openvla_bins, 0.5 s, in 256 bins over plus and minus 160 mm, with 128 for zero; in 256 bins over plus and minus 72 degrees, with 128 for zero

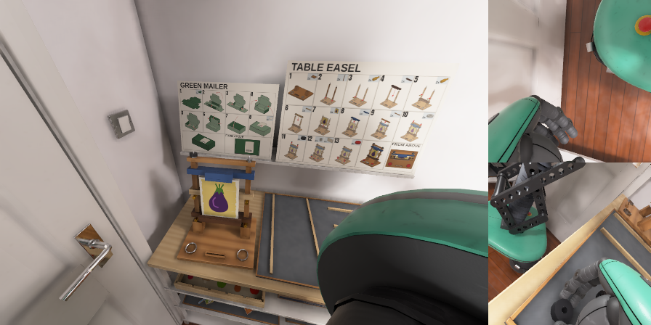R 547 428 554, -1 85 52, -100 3 -6, 24, tips 15 25 125, 24 65 126, 6 63 126, -10 40 66, -21 39 60. L -301 980 253, 26 95 -16, 51 -28 -81, 25, tips 15 -27 124, 21 -67 126, 4 -66 125, -12 -68 122, -27 -70 109. Base. Head -36 31. Camera 1451, 1 -85 -53

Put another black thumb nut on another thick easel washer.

128 128 128 128 128 128 18 128 137 126 128 123 126 128 126 127 128 128 126 129 128 126 128 128 128 128 128 128 67 128 128 128 128 128 128 128 128 128 128 128 128 128 128 128 128 128 128 128 128
